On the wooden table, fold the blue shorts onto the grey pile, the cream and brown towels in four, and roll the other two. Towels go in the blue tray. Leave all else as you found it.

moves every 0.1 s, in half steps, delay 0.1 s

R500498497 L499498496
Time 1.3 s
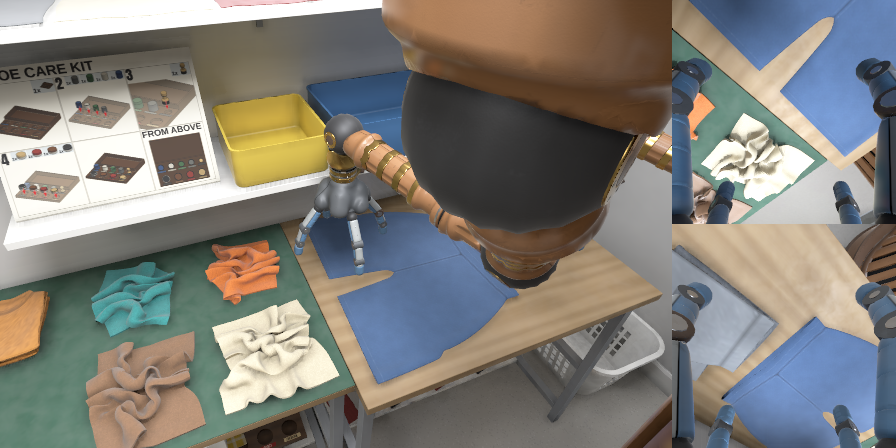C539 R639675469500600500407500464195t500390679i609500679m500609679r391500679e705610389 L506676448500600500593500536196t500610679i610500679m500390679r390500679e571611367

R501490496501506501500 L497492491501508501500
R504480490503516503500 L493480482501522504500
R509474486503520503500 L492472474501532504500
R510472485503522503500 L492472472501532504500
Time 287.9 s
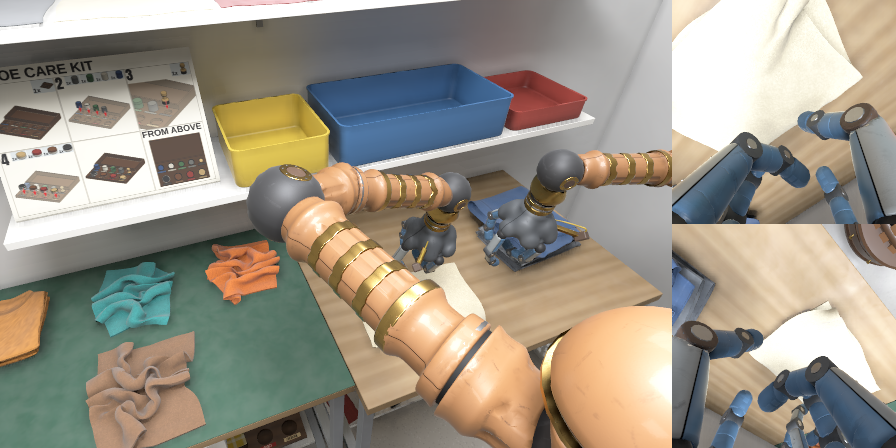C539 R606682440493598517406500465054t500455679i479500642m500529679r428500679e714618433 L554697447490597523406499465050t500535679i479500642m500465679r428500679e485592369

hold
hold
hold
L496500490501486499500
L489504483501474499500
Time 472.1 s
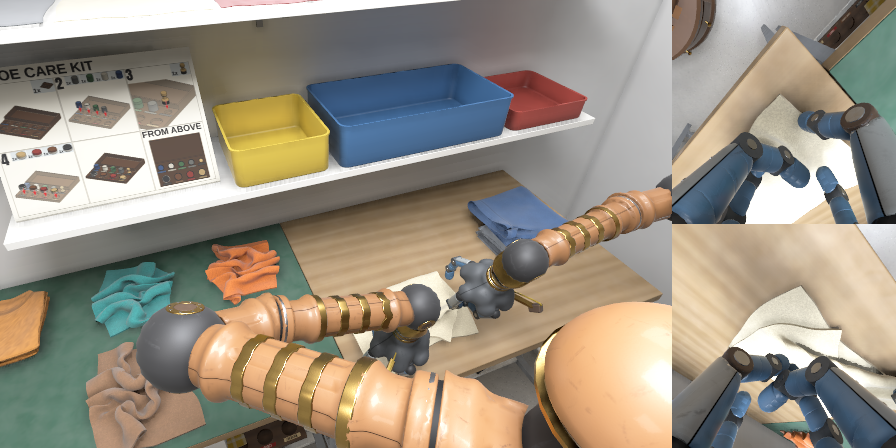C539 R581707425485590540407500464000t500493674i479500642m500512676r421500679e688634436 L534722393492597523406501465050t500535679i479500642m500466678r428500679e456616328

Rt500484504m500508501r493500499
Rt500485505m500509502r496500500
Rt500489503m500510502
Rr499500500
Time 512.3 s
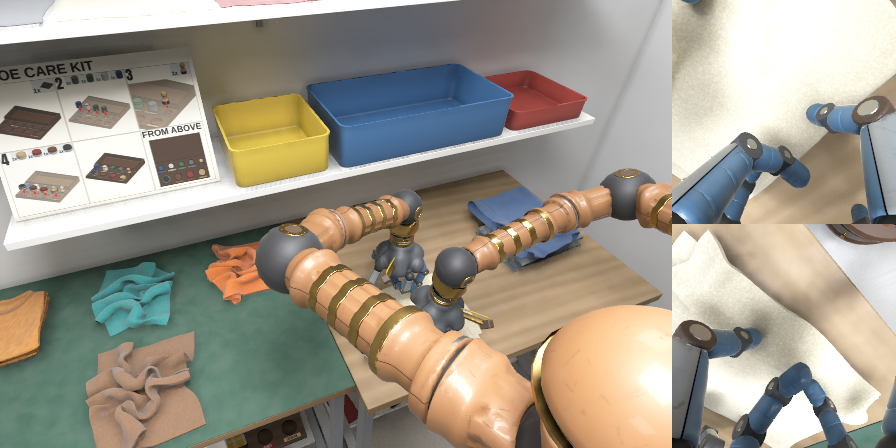C539 R558723412494599515406500465074t500453679i639500661m500547679r520500642e658634437 L544724448502600496406500465074t500547679i479500642m500453678r360500661e486619370

R501504499 L501502499
L503502497
hold
hold
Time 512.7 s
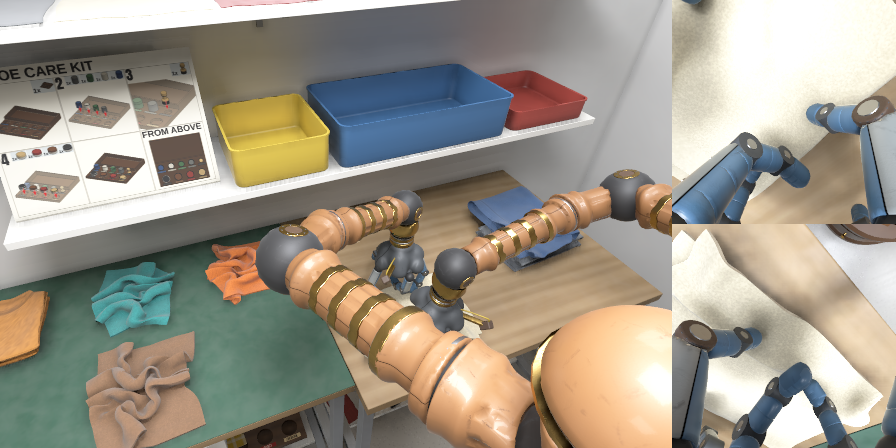C539 R558724412494599515406500465074t500453679i639500661m500547679r520500642e658634437 L544724448502600496406500465074t500547679i479500642m500453678r360500661e486619370

hold
R501500499 L501500499
R501502499 L501502499
R501502499 L501502499
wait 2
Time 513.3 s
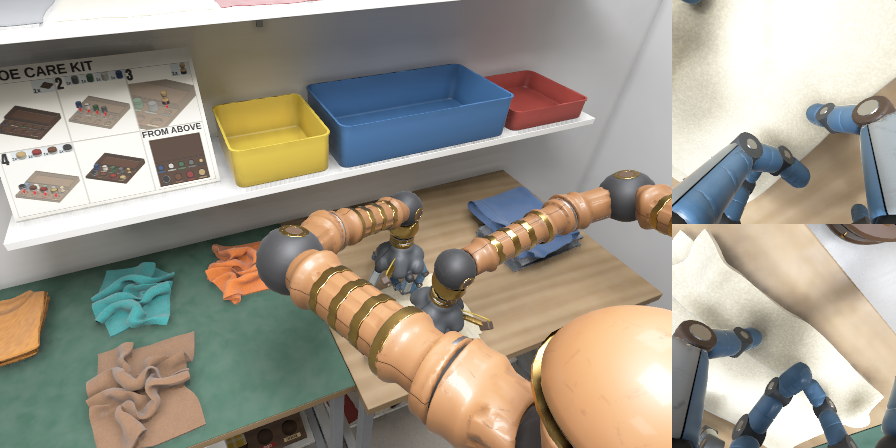C539 R558724412494599515406500465074t500453679i639500661m500547679r520500642e658634437 L544725448502600496406500465074t500547679i479500642m500453678r360500661e486619370

R501502499 L501502499
R501504499
L501502499
hold
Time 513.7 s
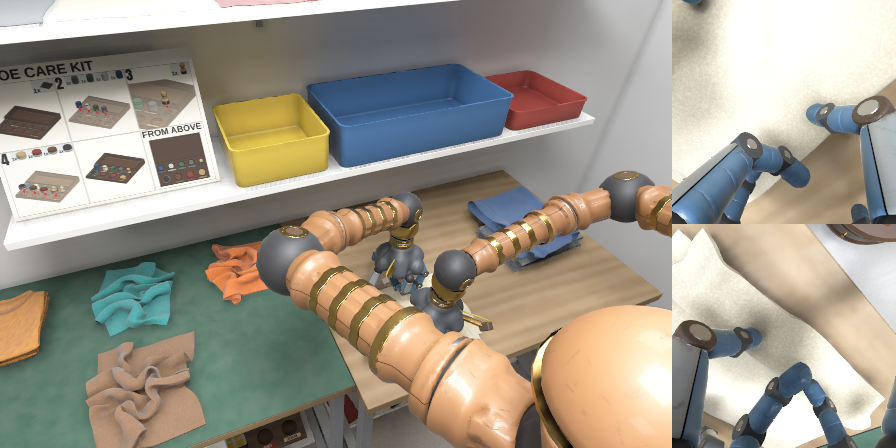C539 R558725412494599515406500465074t500453679i639500661m500547679r520500642e658635437 L544725448502600496406500465074t500547679i479500642m500454678r360500661e486620370

hold
hold
R501502499 L501502499
R501504499 L501504499
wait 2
R501504499
R501506499
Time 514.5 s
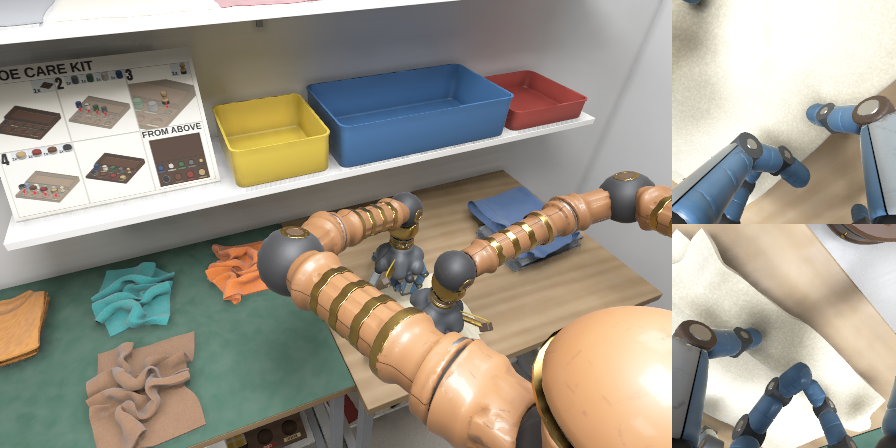C539 R558725412494599515406500465074t500453679i639500661m500547679r520500642e658635436 L544726448502600497406500465074t500547679i479500642m500454678r360500661e486620370

hold
hold
Lt500488500m500507501
hold
Lm500508501
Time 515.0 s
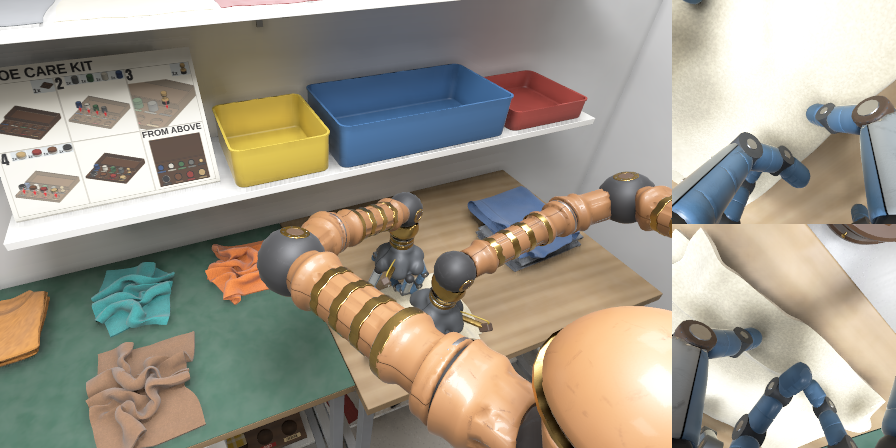C539 R558726412494599515406500465074t500453679i639500661m500547678r520500642e658635436 L544726448502600497406500465072t500545679i479500642m500454678r360500661e486620370

Lm500508500
L500504497
hold
hold
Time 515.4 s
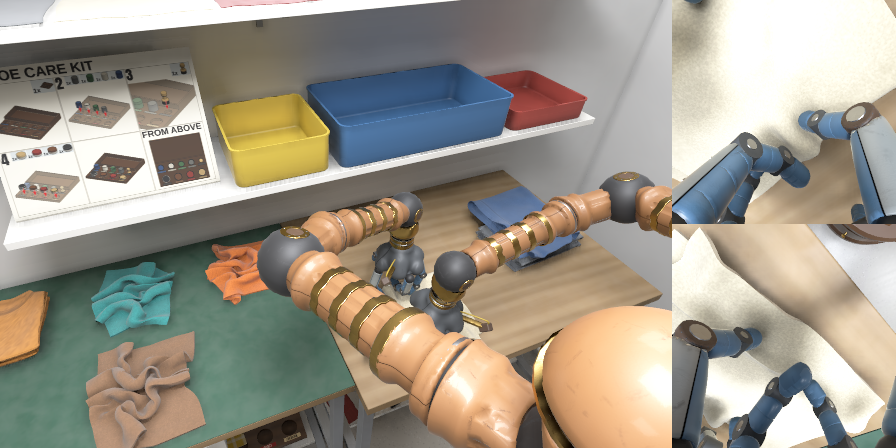C539 R558726412494599515406500465074t500453679i639500661m500547678r520500642e658635436 L544726448502600497406501465054t500536679i479500642m500463679r360500661e486620370

hold
hold
Rt500512500m500493501
hold
Rm500492501
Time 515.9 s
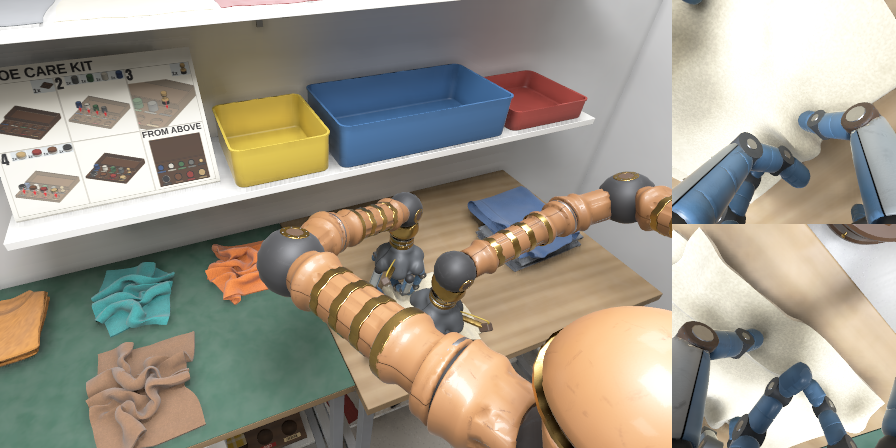C539 R558726412494599515406500465067t500459679i639500661m500545679r520500642e658635436 L544726448502600497406501465052t500535679i479500642m500464679r360500661e486620370

Rm500491500
hold
hold
hold
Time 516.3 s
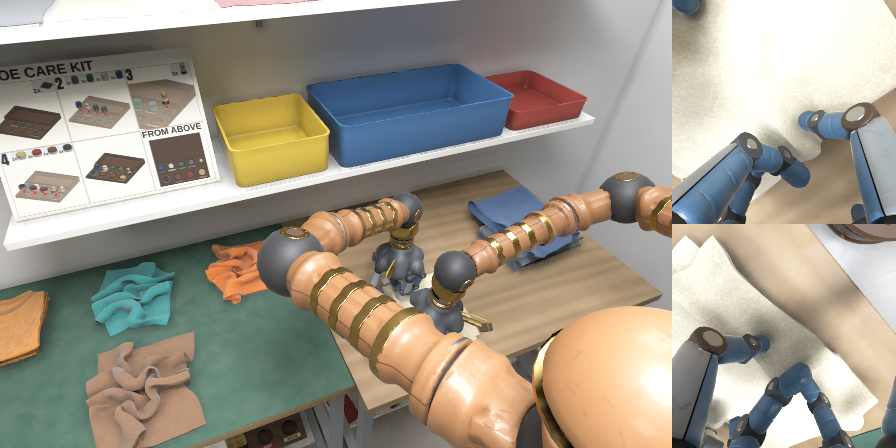C539 R558726412494599515406500465052t500465679i639500661m499537679r520500642e658635436 L544726448502600497406501465052t500535679i479500642m500464679r360500661e486620370

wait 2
Lt500489500m500507501
hold
Lm500507500
Lm500507499
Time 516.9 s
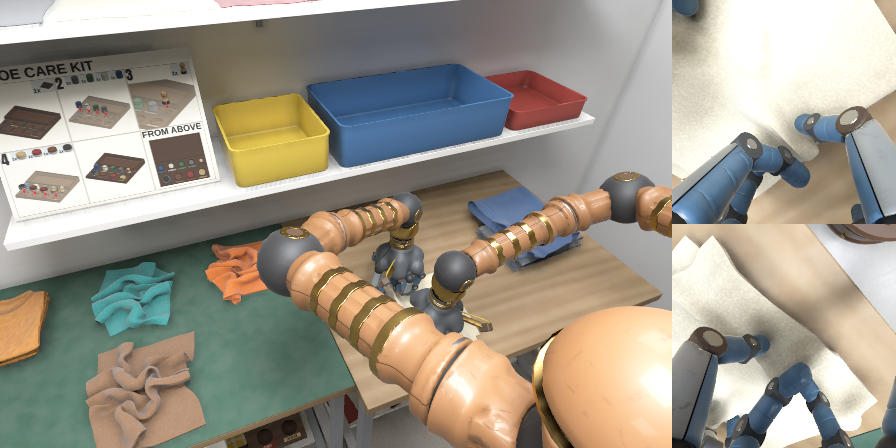C539 R558726412494599515406500465051t500465679i639500661m499536679r520500642e658635436 L544725448502600497406501465041t500528679i479500642m500468680r360500661e486620370

Lm500506499
hold
hold
hold
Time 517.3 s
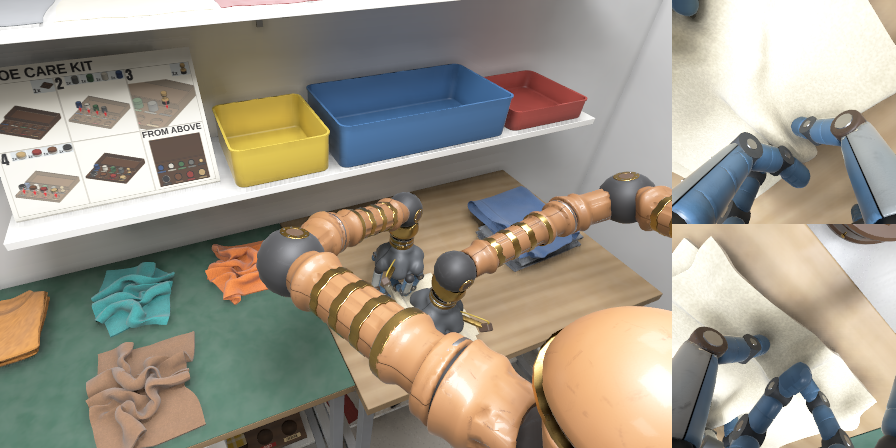C539 R558726412494599515406500465051t500465679i639500661m499536679r520500642e658635436 L544725448502600497406501465032t500525679i479500642m500473679r360500661e486620370

hold
Rt500510500m501493501
hold
Rm501492500
Rm501493499
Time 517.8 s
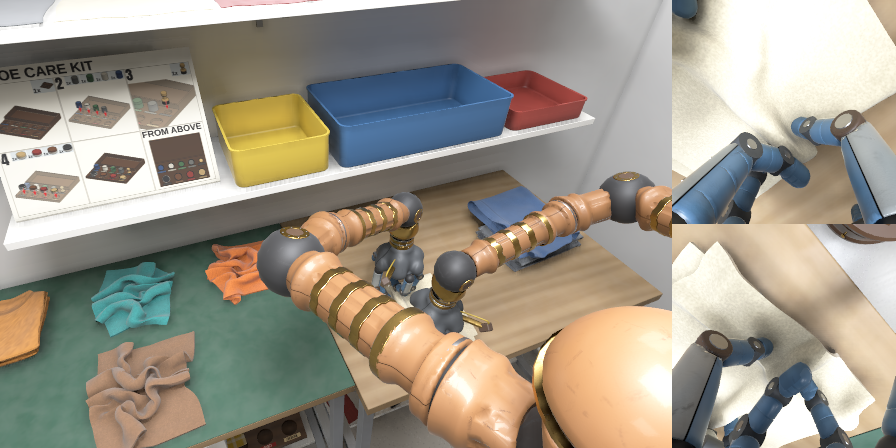C539 R558725412494599515406500465040t500472679i639500661m499532680r520500642e658635436 L544726448502600497406500465031t500525679i479500642m500474679r360500661e486620370

hold
Rt500501500
hold
hold
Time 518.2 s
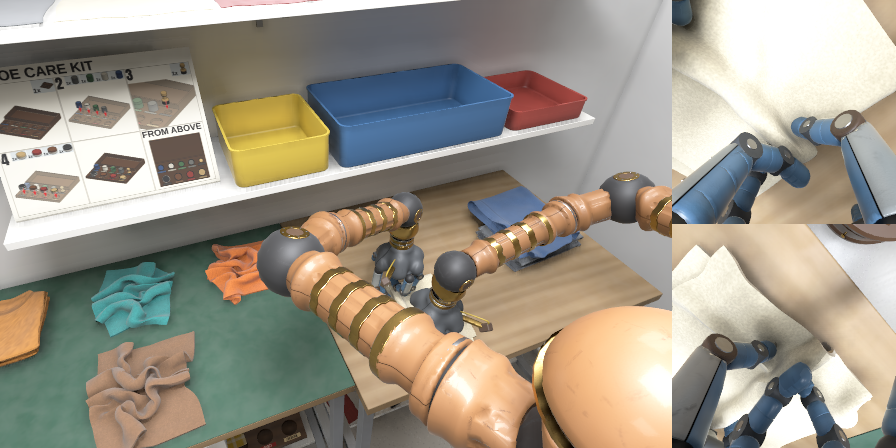C539 R558726412494599515406500465031t500475679i639500661m499525679r520500642e658635436 L544726448502600497406500465031t500525679i479500642m500474679r360500661e486620370

hold
Lt500491500m500507500
Lt500486497m500511496
Lt500485496m500512495
Lt500482492m500513494
Lt500482492m500511495
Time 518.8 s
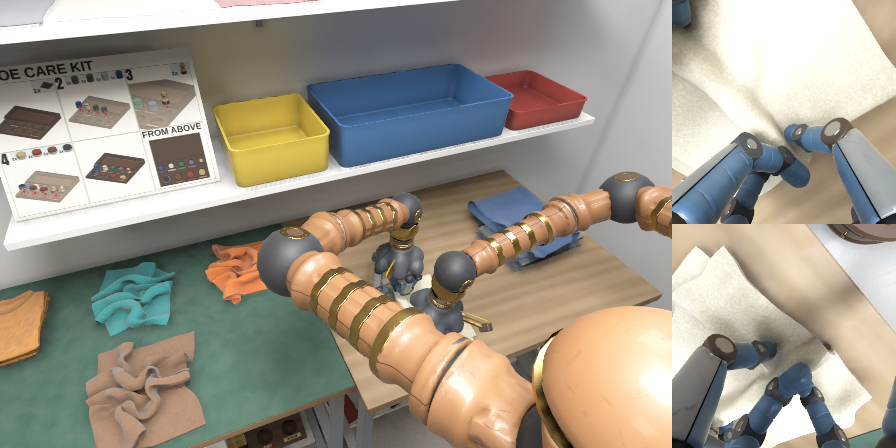C539 R558726412494599515406500465030t500475679i639500661m499525679r520500642e658635436 L544726448502600497406500465011t500513677i479500642m500482677r360500661e486620370

L501500499t500482491m500511495
Lm500512495
hold
hold
Rt500512499m501493500 Lm500513494
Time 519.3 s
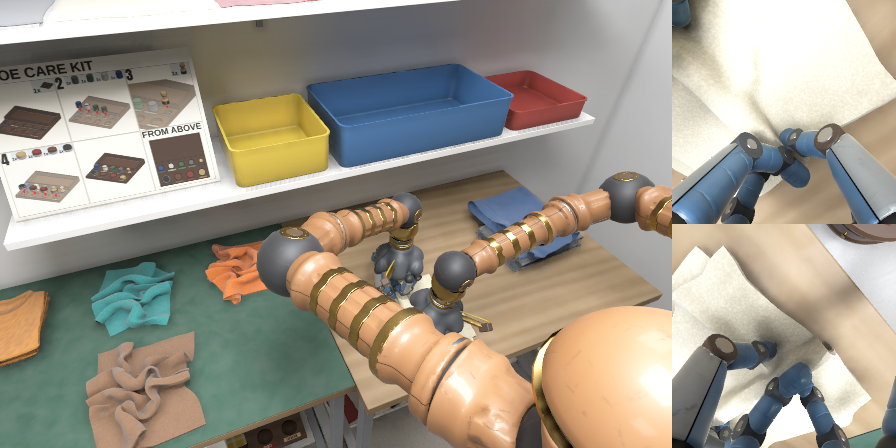C539 R558726412494599515406500465030t500475679i639500661m499525679r520500642e658635436 L544726448502600497406500465006t500507676i479500642m500482678r360500661e486620370

Rt500514498m501489497
Rt500515496m501488496
Rt500518492m501487494
Rt500519490m501487494
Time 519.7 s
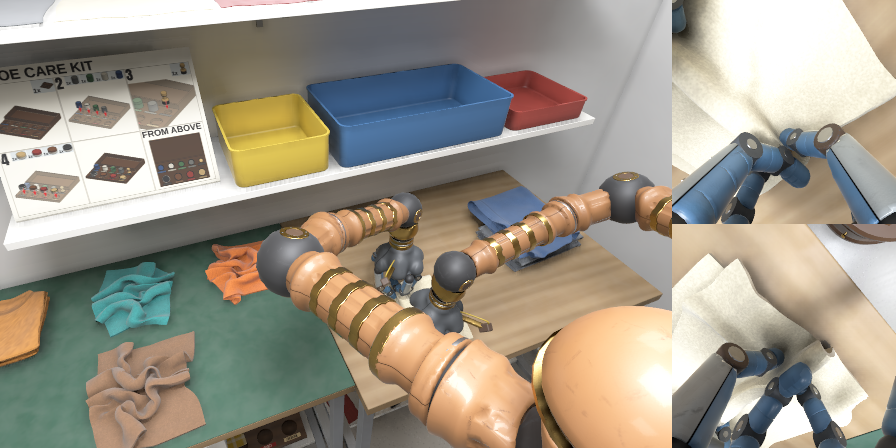C539 R558726412494599515406500465010t500488677i639500661m500518678r520500642e658635436 L544726448502600497406500465006t500507676i479500642m500482678r360500661e486620370

Rt500518491m500487494
Rt500516491
hold
Rm500486493
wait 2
R499484499 L500482497
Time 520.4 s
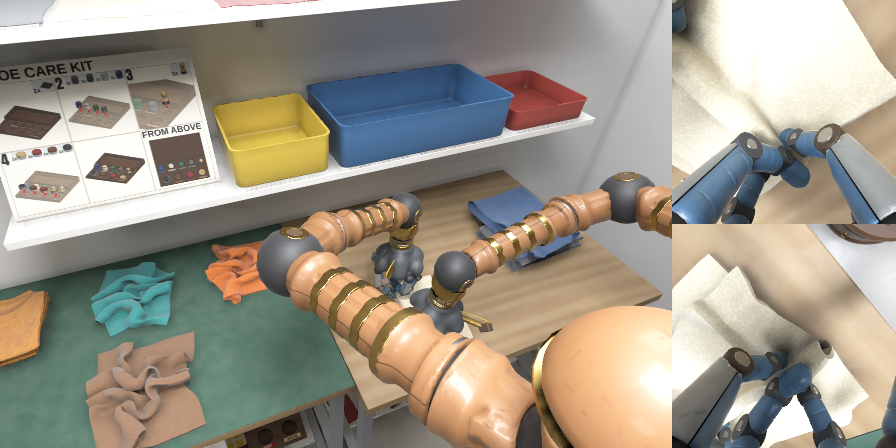C539 R558726412494599515406500465006t500492677i639500661m500519678r520500642e658635436 L544726448502600497406500465006t500507676i479500642m500482678r360500661e486620370

R497464497e494478503 L499462499e499478499
R497454497e496472504 L497454497e497472500
R499454496e496476504 L499452496e496476499
R499456496e496480504 L499454496e494480500
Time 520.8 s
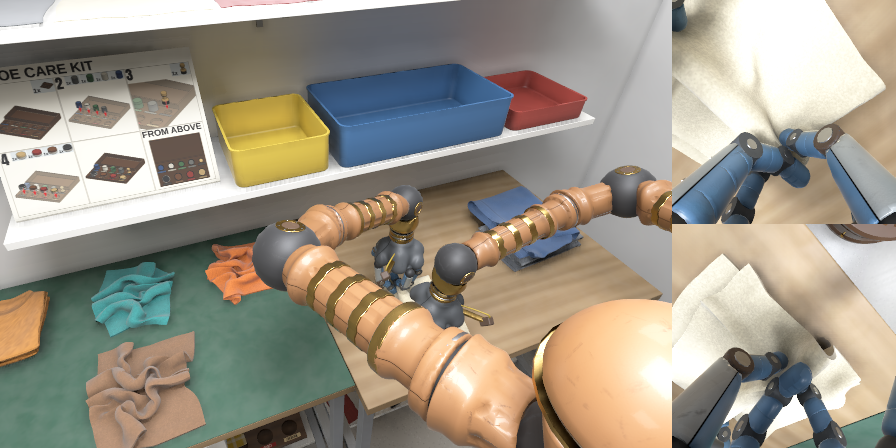C539 R557719412494599515406500465006t500493677i639500661m500519678r520500642e658631437 L543719448502600497406501465006t500506676i479500642m500481678r360500661e485616369

R496452499e494478506 L497452497e496478499
R493452496e490476504 L493452496e492476497
R487448493 L486448494e489476491
R485446493 L485446493e490476493
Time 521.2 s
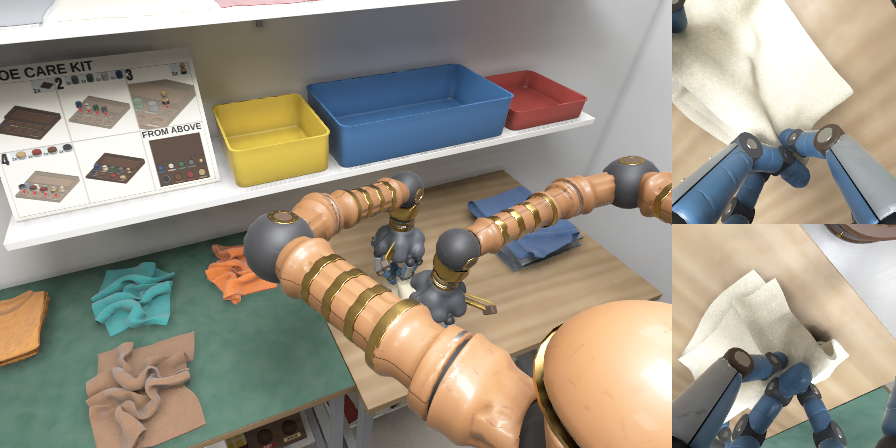C539 R556709412494599515406500465006t500493677i639500661m500519678r520500642e656626438 L542709448502600497406500465006t500506676i479500642m500481678r360500661e482610368

R485446493 L485446493e492472494
R486448491 L487446493e492474491
R486446491 L487446493e490474493
R485448493 L485448493
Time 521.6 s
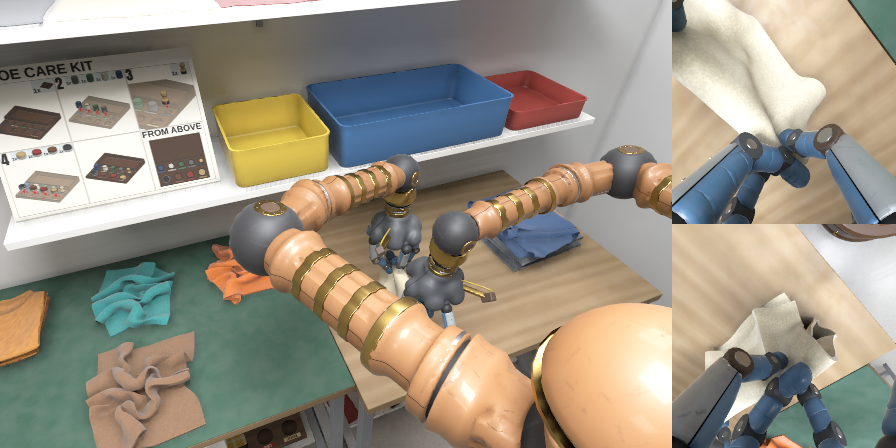C539 R552697410494599515406500465006t500493677i639500661m500519678r520500642e652620439 L538697446502600497406501465006t500506676i479500642m500481678r360500661e479603365

R487450493m500486493 L486448491
R486444494 L486442494
R487450493 L487450493e494472491
R493470496 L493470496e500484500
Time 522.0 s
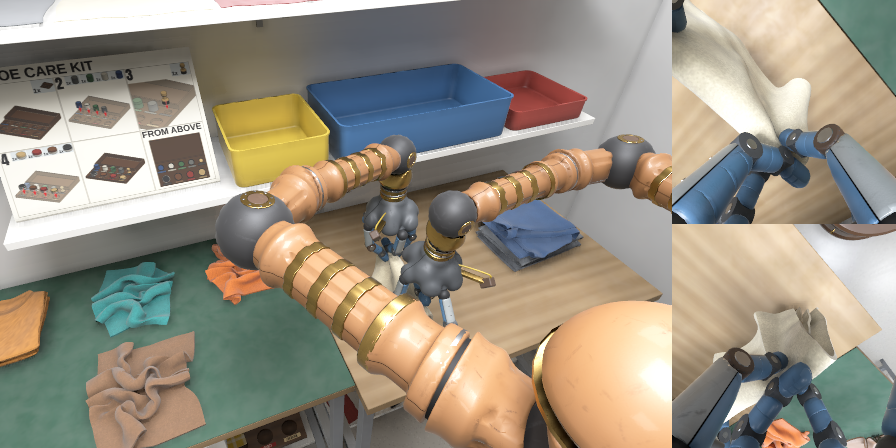C539 R549686409494599515406500465006t500493677i639500661m500519678r520500642e649614439 L535685445502600497406501465006t500506676i479500642m500481678r360500661e476597361

hold
R501500499 L503500500
hold
hold
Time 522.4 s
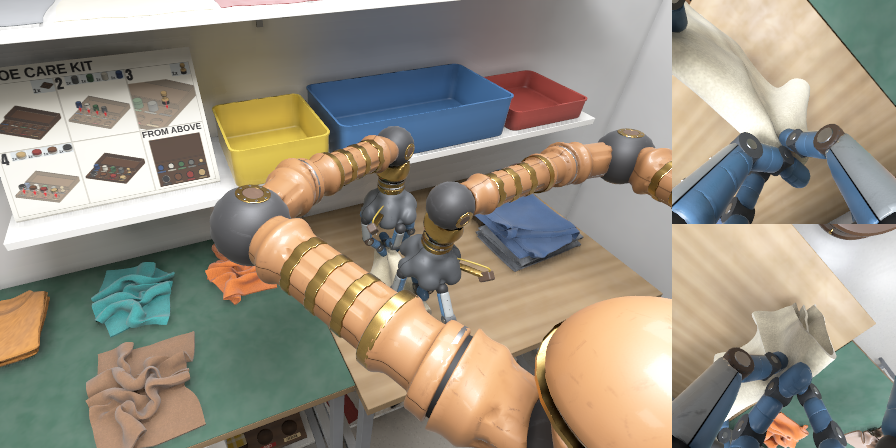C539 R548682408494599515406500465006t500493677i639500661m500519678r520500642e647612439 L533682444502600497406501465006t500506676i479500642m500481678r360500661e475594361

hold
hold
hold
hold
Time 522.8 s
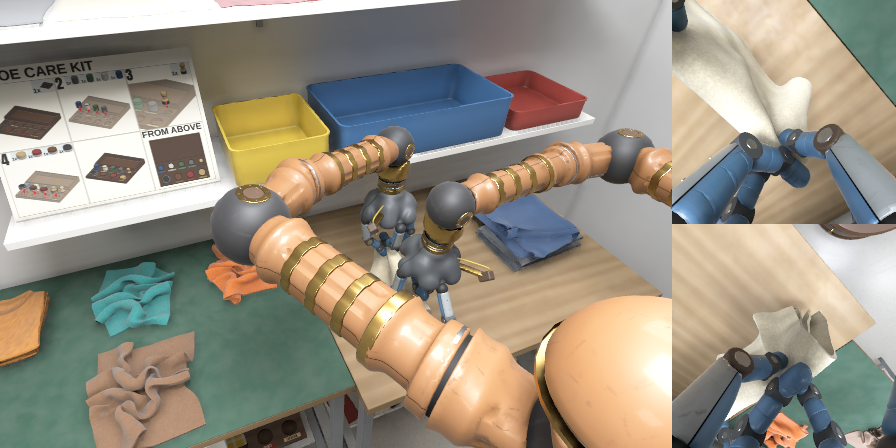C539 R547682408494599515406500465006t500493677i639500661m500519678r520500642e647612439 L533682444502600497406500465006t500506676i479500642m500481678r360500661e475594361

hold
hold
hold
hold
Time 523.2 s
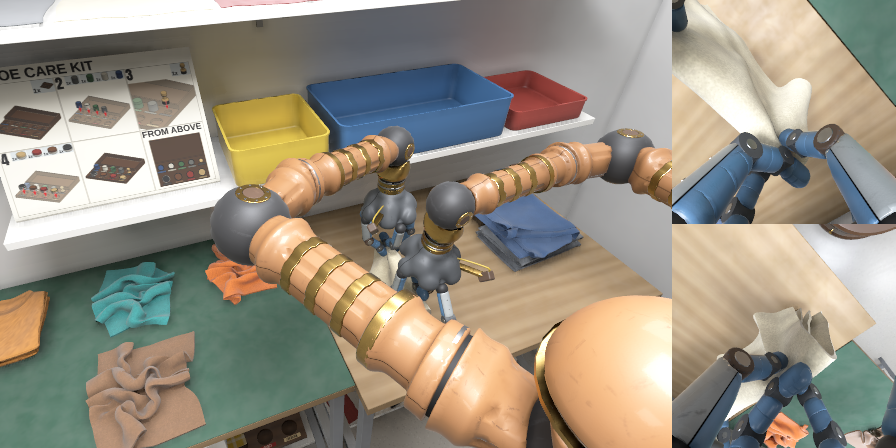C539 R547682408494599515406500465006t500493677i639500661m500519678r520500642e647612439 L533682444502600497406500465006t500506676i479500642m500481678r360500661e475594361

hold
hold
hold
hold
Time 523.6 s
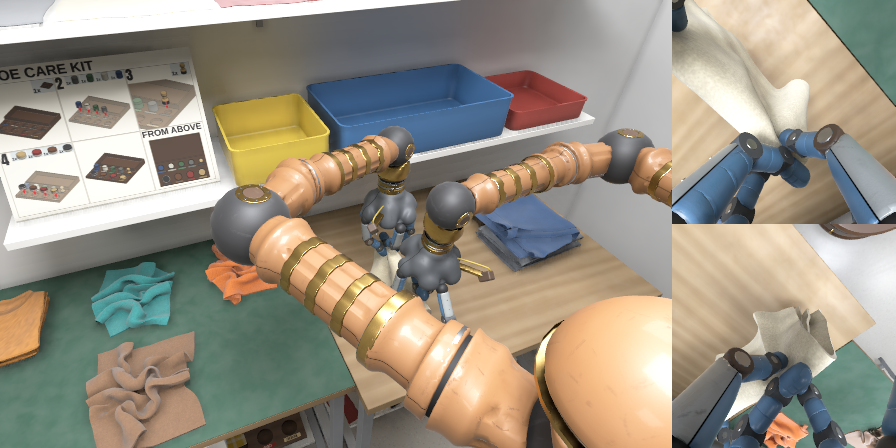C539 R547682408494599515406500465006t500493677i639500661m500519678r520500642e647612439 L533682444502600497406500465006t500506676i479500642m500481678r360500661e475594361

hold
hold
hold
hold
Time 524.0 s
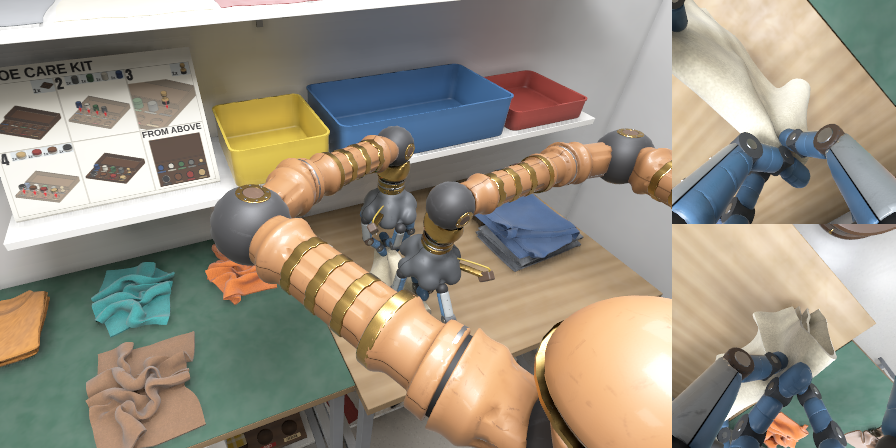C539 R547682408494599515406500465006t500493677i639500661m500519678r520500642e647612439 L533682444502600497406500465006t500506676i479500642m500481678r360500661e475594361

hold
hold
hold
hold
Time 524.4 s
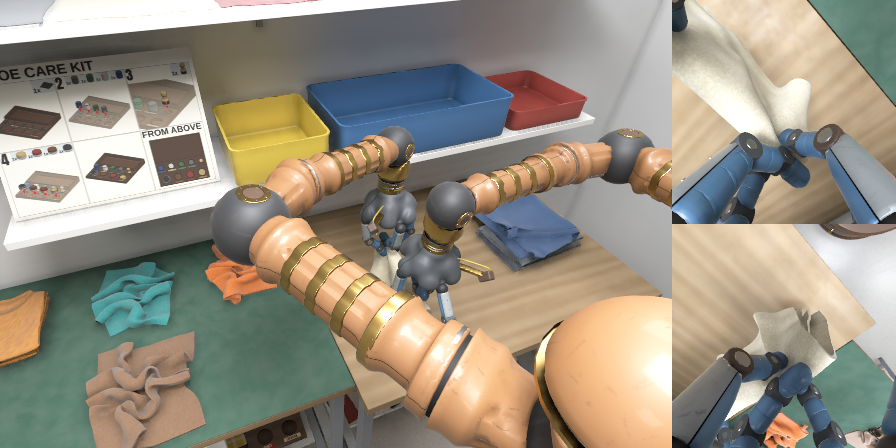C539 R547682408494599515406500465006t500493677i639500661m500519678r520500642e647612439 L533682444502600497406500465006t500506676i479500642m500481678r360500661e475594361

hold
hold
hold
hold
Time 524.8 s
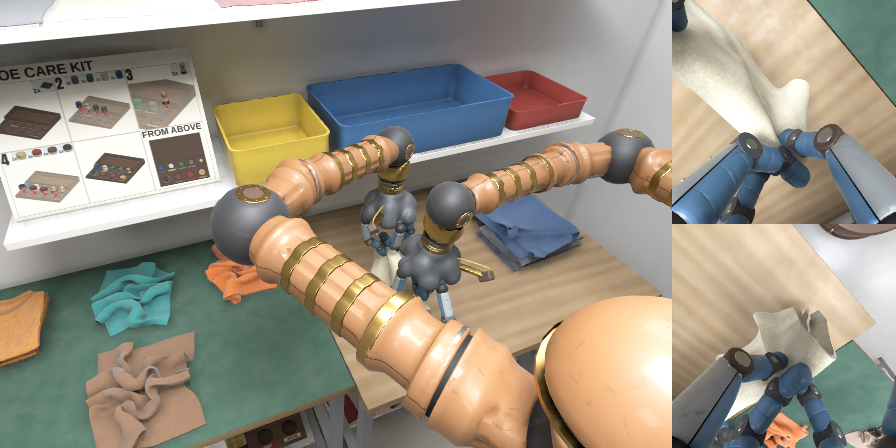C539 R547682408494599515406500465006t500493677i639500661m500519678r520500642e647612439 L533682444502600497406500465006t500506676i479500642m500481678r360500661e475594361

hold
R518516504500500503500 L518516504500500503500
R534534509497500506500 L534534509498500507500
R542540515497500508500 L542540512497500508500
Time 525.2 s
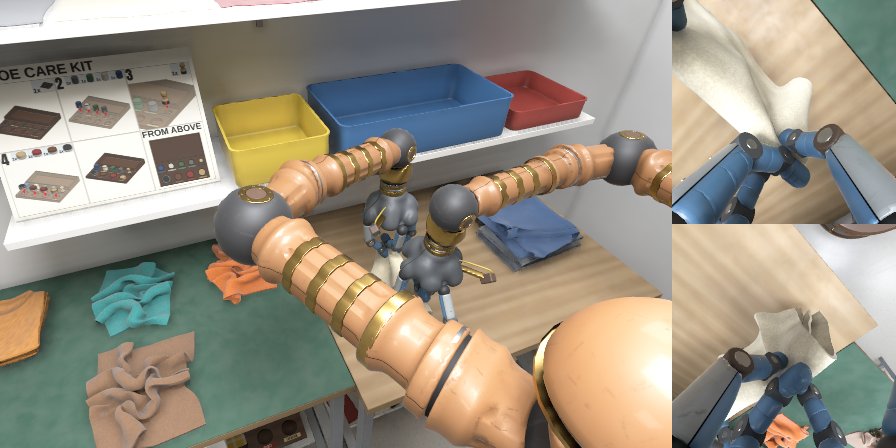C539 R550685409493599514406499465006t500493677i639500661m500519678r520500642e649613439 L535685445501600496407499465006t500506676i479500642m500481678r360500661e476595362

R541538513497500508500 L541536513498500507500
R538538510498500507500 L537538512500500508500e541516539
R537540509498500507500 L538538510500500508500
R541540513497500508500e567530497 L542538512498500510500
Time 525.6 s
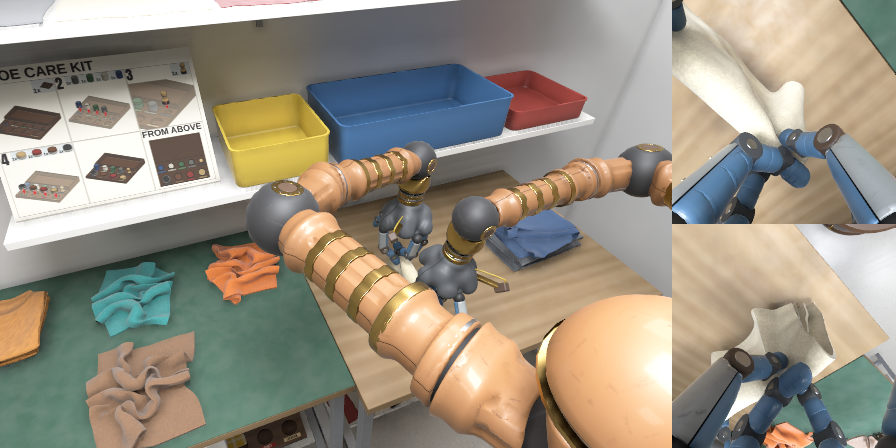C539 R558694412487598513407492465006t500493677i639500661m500519678r520500642e662620440 L544694448494600494407493465005t500506676i479500642m500481678r360500661e484599370

R544544513497500508500e571528495 L544540513498500510500
R545544515497500508500 L545542515498500510500
R545542515497500511500 L545542515497500511500
R544542513497500511500 L545542515497500511500
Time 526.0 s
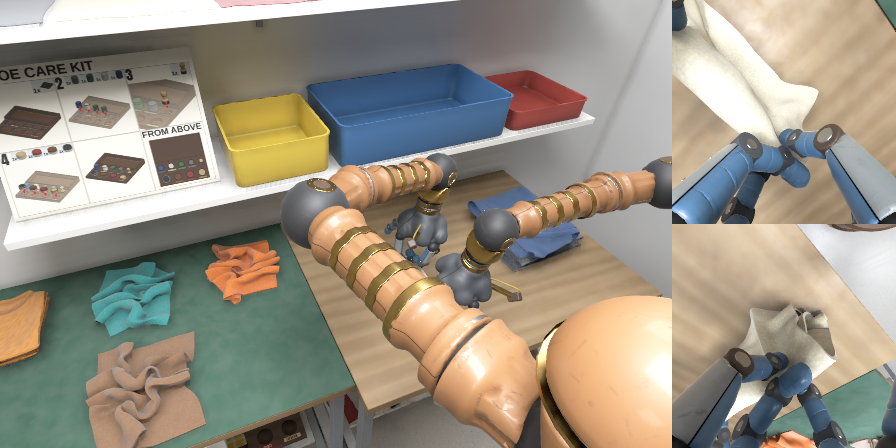C539 R567704416480598510407485465006t500493676i639500661m500519679r520500642e678627439 L553703452487599492408485465005t500506676i479500642m500481678r360500661e495604379

R544542513497500508500 L544540513498502510500e566524536
R539536512497500508500 L541534510498502510500e566518533
R537528512498500510500 L538526510498500510500
R537526512497500508500 L535524510500500508500
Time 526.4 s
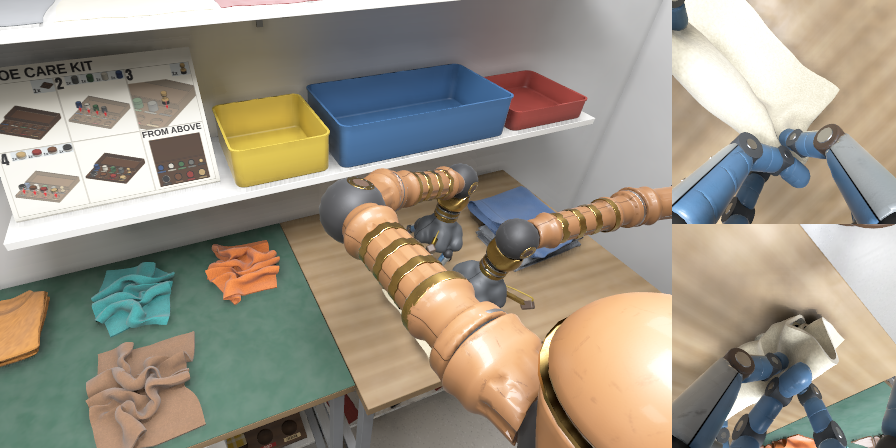C539 R576713419473596508409477465006t500493676i639500661m500519679r520500642e694634435 L562712455480597489409477466005t500506676i479500642m500481678r360500661e510608387

R535524510497500508500 L535524510498500507500
R535524510497500508500 L535524510497500508500
R535524510497500508500 L535524510498500510500
R535524510498500507500t500513491e550510477 L534522509500500508500
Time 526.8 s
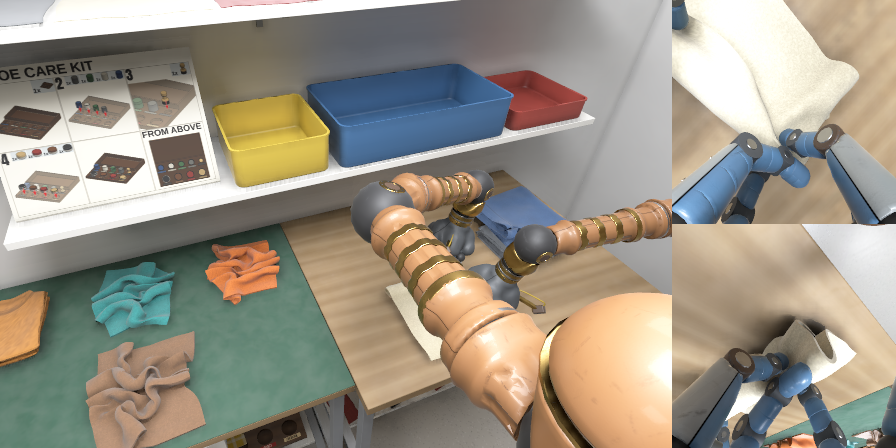C539 R584718422466594505411470466006t500494676i639500661m500520679r520500642e709639429 L570718458473596487411471466005t500506676i479500642m500482678r360500661e523613392

R530520510498502507500e544508479 L530518507500500508500e562516515
R516512504 L516510504e539508509
hold
L497498497
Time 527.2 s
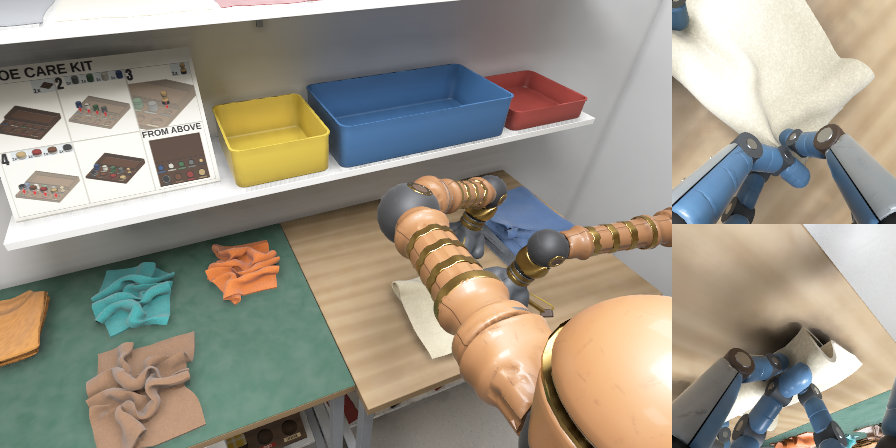C539 R589722424462592505412466467006t500494676i639500661m500520679r520500642e718641424 L575721460469594486412466466005t500506676i479500642m500482678r360500661e534616395

hold
hold
hold
Lt500509500m500493500
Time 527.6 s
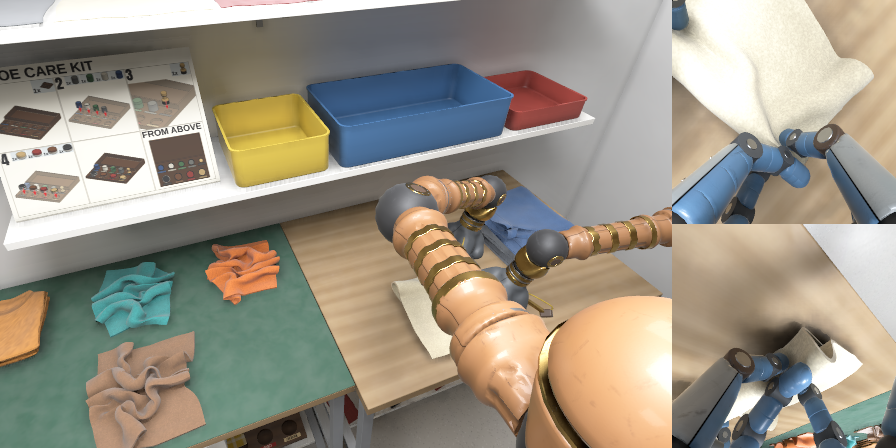C539 R589722424463593505412466467006t500494676i639500661m500520679r520500642e718641424 L575721460469594487412466466005t500506676i479500642m500482678r360500661e533616395

hold
Lt500511501m500493500
Lt500513503m500492500
Lt500510503m500491501
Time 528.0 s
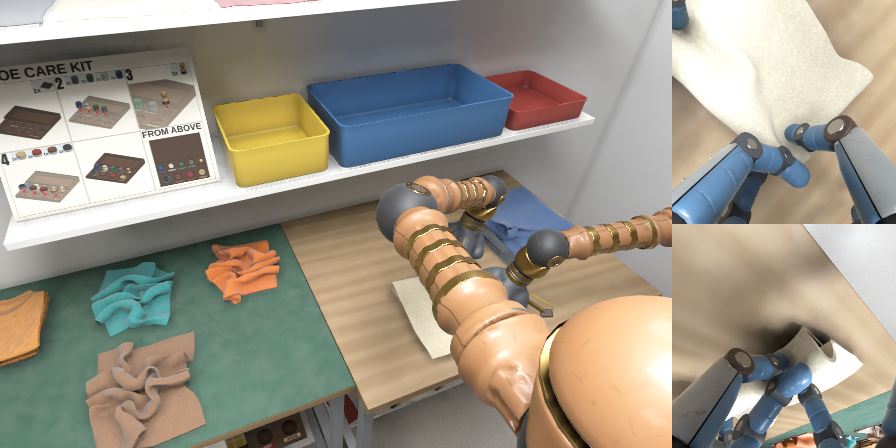C539 R589722424463593505412466467006t500494676i639500661m500520679r520500642e718641424 L575721460469594487412466466022t500516676i479500642m500475678r360500661e534616395

Lm500491501
hold
hold
hold
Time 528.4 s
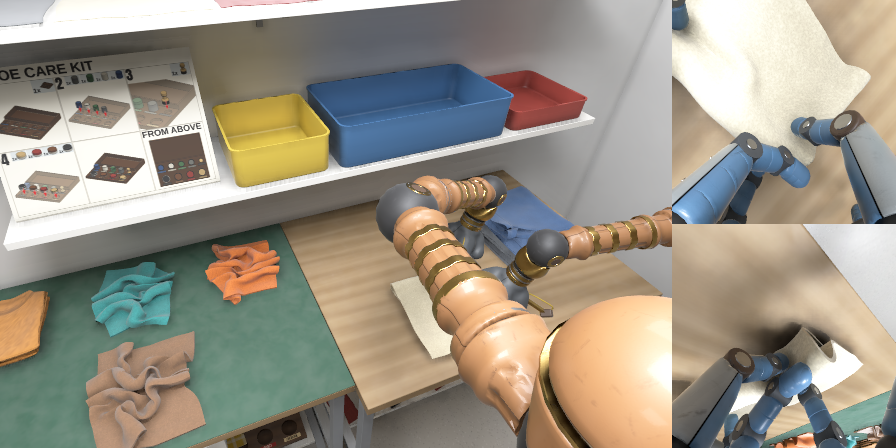C539 R589722424463593505412466467006t500494676i639500661m500520679r520500642e718641424 L575721460469594487412466466040t500525679i479500642m500466679r360500661e534616395

hold
hold
L497498497
hold
L497498497
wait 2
Rt500496499m500505500
Rt500491500
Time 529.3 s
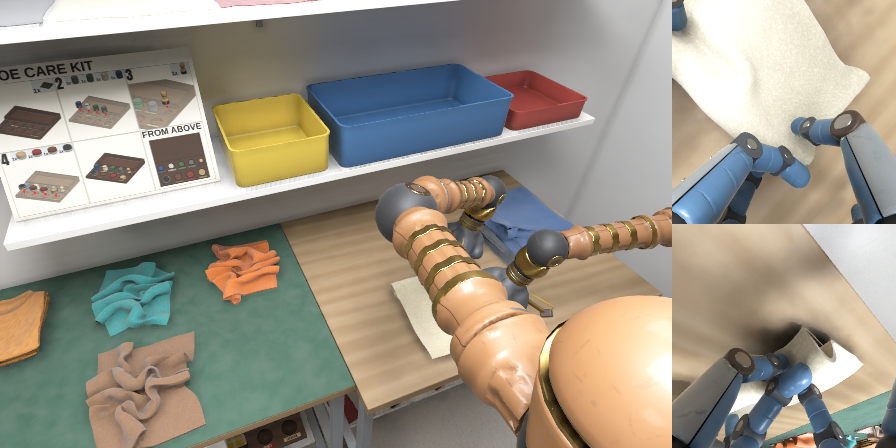C539 R589722424463593505412466467006t500494676i639500661m500520679r520500642e718641424 L575721460469594487412466466040t500525679i479500642m500465679r360500661e533616395

Rt500491500
Rt500491499
Rt500488501
Rt500486503
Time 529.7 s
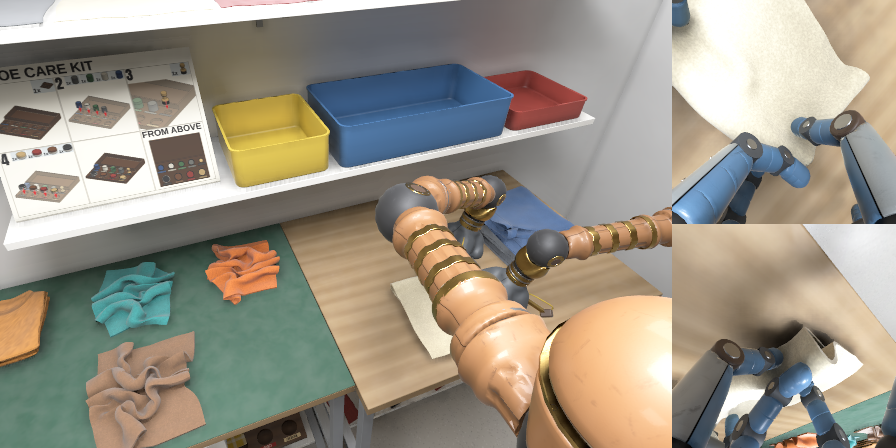C539 R589722424463593505412466467021t500484676i639500661m500525679r520500642e718641424 L575721460469594487412466466040t500525679i479500642m500465679r360500661e533616395

Rt500485504
Rt500490502
hold
hold
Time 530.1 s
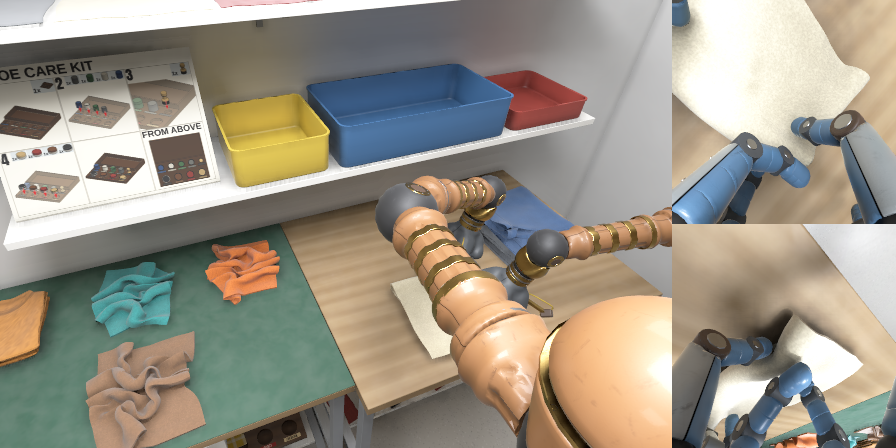C539 R589722424463593505412466467038t500467679i639500661m500525679r520500642e718641424 L575721460469594487412466466040t500525679i479500642m500465679r360500661e533616395

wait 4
R497498497
hold
hold
hold
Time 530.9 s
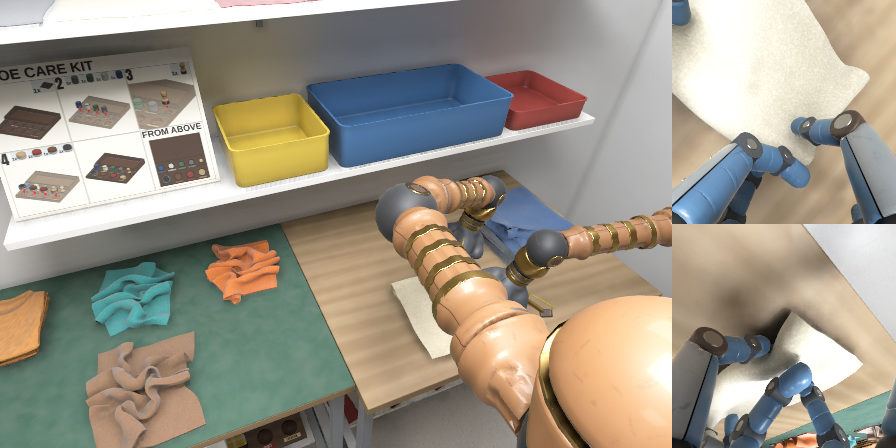C539 R589722424463593505412466467040t500465679i639500661m500525679r520500642e718641424 L575721460469594487412466466040t500525679i479500642m500465679r360500661e533616395

R511492500 L510492502501500499500
R521486505501498499500 L521486505501500496500
R525484506501498496500 L525482506501500496500
R523482506502500493500 L524480507501500496500
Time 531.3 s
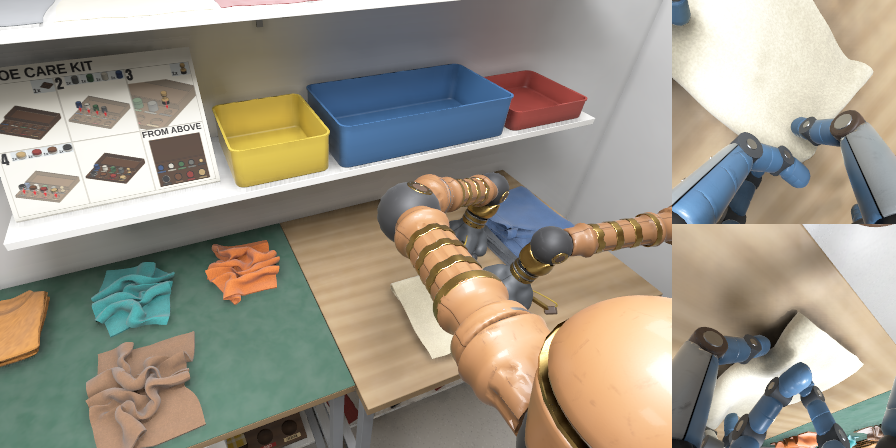C539 R592720425463593505412467466040t500465679i639500661m500525679r520500642e720639424 L578720461471595487412468466040t500525679i479500642m500465679r360500661e534616396

R516470504503500489500 L516470504504500490500
R508456503504500484500 L508458500504500484500e470476495
R506450500506500483500 L503450500504500482500
R506454500506500483500 L504454499506500483500
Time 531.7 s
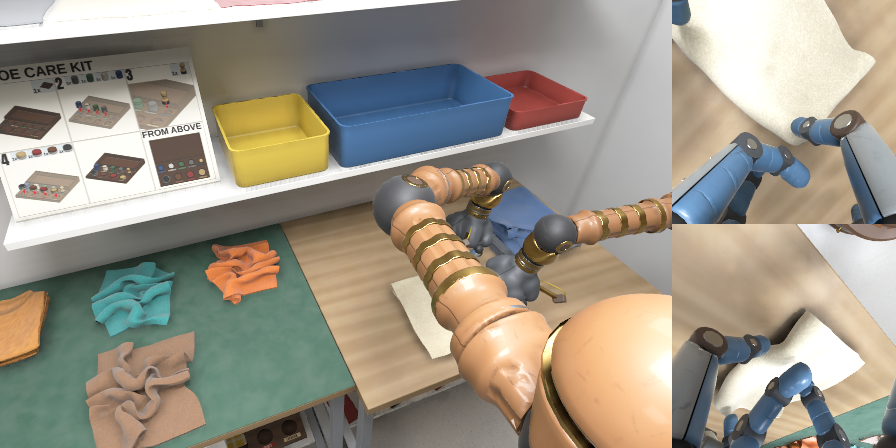C539 R596713427472596508409476465040t500465679i639500661m500525679r520500642e719632427 L582712463479597490409476465040t500525679i479500642m500465679r360500661e532612395

R504472499503500489500 L504472499503500489500
hold
hold
hold
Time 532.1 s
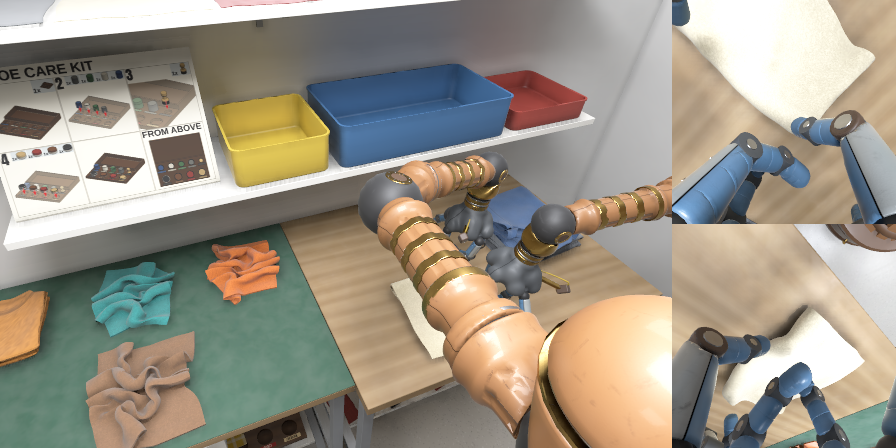C539 R597708427478597510408482465040t500465679i639500661m500525679r520500642e715626431 L583708463485599492408483465040t500525679i479500642m500465679r360500661e526610394

Rt500486500m500493500 L497498497
hold
Rt500485500m500493500
Rt500485500m500493500
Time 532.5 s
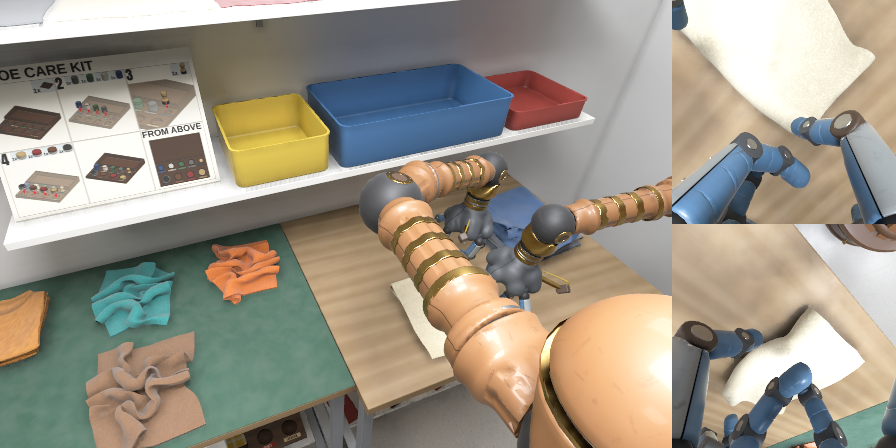C539 R597708427478597509408482465047t500453679i639500661m500520679r520500642e715625431 L583708463485599491408483465040t500525679i479500642m500465679r360500661e526610394

Rt500489500m500493499
Rm500495500
hold
hold
